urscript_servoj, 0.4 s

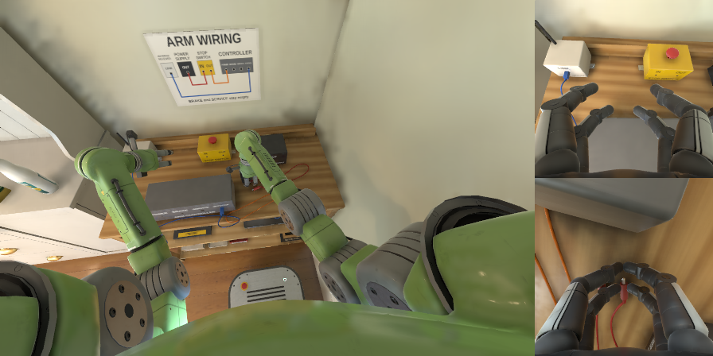R joints -23 9 59 26 43 -113 44, 540 20 26, -3 9 -100, 96 27 0, 0, tips 18 -7 146, 18 6 146, -18 12 147, -18 -12 147. L joints 23 -32 83 72 46 -101 102, 564 331 217, 67 0 -75, 0 -100 0, 72, tips 18 44 147, 18 -44 147, -18 -23 147, -18 23 147. Torso joints 704. Base. Camera 102 -8 737, 53 -8 -85, -14 -99 0
servoj([-0.3945, 0.1623, 1.0242, 0.4460, 0.7479, -1.9790, 0.7734]) # right
rq_move(255) # right
set_thumb([0.018, -0.007, 0.146]) # right
set_index([0.018, 0.006, 0.146]) # right
set_middle([-0.018, 0.012, 0.147]) # right
set_ring([-0.018, -0.012, 0.147]) # right
servoj([0.3984, -0.5509, 1.4483, 1.2488, 0.8070, -1.7587, 1.7852]) # left
rq_move(109) # left
set_thumb([0.018, 0.044, 0.147]) # left
set_index([0.018, -0.044, 0.147]) # left
set_middle([-0.018, -0.023, 0.147]) # left
set_ring([-0.018, 0.023, 0.147]) # left
set_torso([0.704])
set_base([0.000, 0.000, 0.0000])

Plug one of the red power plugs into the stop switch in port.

servoj([-0.3903, 0.1382, 1.1376, 0.4273, 0.8074, -2.0729, 0.8499]) # right
set_thumb([0.018, -0.006, 0.145]) # right
set_index([0.018, 0.004, 0.145]) # right
set_middle([-0.018, 0.004, 0.144]) # right
set_ring([-0.018, -0.005, 0.144]) # right
rq_move(108) # left
set_base([0.000, 0.000, -0.0001])
